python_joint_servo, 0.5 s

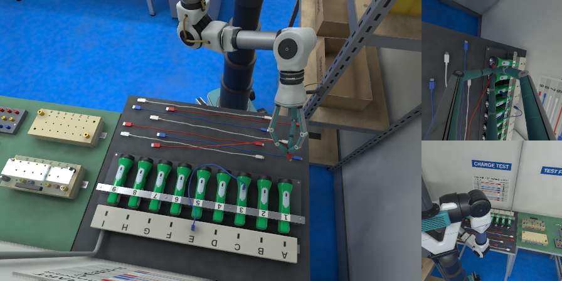R joints -3 4 -35 117 -26 -87 84, 501 -104 927, 59 -13 -79, 45 -76 46, 1, tips 0 -5 199, 6 3 199, -6 5 199. Torso joints 519. Base. Camera 668 -429 1594, -39 16 -91, 40 92 0
arm.servo_j([-0.047, 0.067, -0.617, 2.047, -0.447, -1.510, 1.467])
arm.gripper.move(0.001)
arm.move_thumb(0.000, -0.005, 0.199)
arm.move_index(0.006, 0.003, 0.199)
arm.move_middle(-0.006, 0.005, 0.199)
torso.move(0.519)
base.move(0.000, 0.000, 0.000)

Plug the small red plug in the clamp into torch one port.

arm.servo_j([0.268, 0.097, -0.525, 1.940, -0.046, -1.827, 1.062])
arm.gripper.move(0.000)
arm.move_thumb(0.000, 0.002, 0.196)
arm.move_index(-0.002, -0.001, 0.196)
arm.move_middle(0.003, -0.002, 0.195)
